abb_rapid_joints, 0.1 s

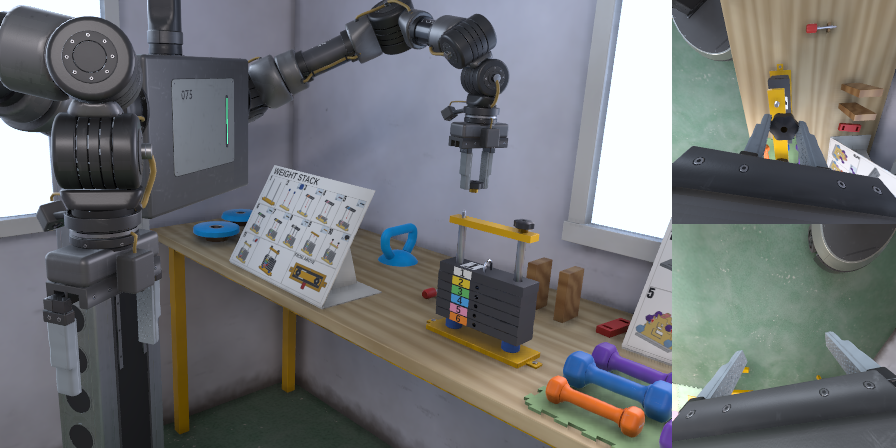R joints -13 109 8 117 -76 14 122, 354 -550 1014, 0 0 -100, 0 100 0, 110. L joints 120 19 -124 77 -74 33 98, 609 240 1086, 0 0 -100, 72 70 -1, 35. Torso joints 743. Base. Camera 755 -1021 1308, -32 91 -25, 94 34 3
T_ROB_R: MoveAbsJ [-13.4,109.1,7.7,116.7,-75.9,13.7,121.9], vmax, fine, tool0;
T_ROB_R: g_MoveTo 110.0;
T_ROB_L: MoveAbsJ [120.2,19.1,-124.3,77.0,-73.8,33.1,98.0], vmax, fine, tool0;
T_ROB_L: g_MoveTo 34.8;
Set_torso [743.0];
Set_base [0.0,0.0,0.0];

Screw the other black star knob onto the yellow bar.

T_ROB_R: MoveAbsJ [-13.4,109.2,7.8,116.7,-75.9,13.8,121.9], vmax, fine, tool0;
T_ROB_L: MoveAbsJ [119.9,19.1,-123.9,76.8,-73.9,32.8,113.9], vmax, fine, tool0;
T_ROB_L: g_MoveTo 25.1;
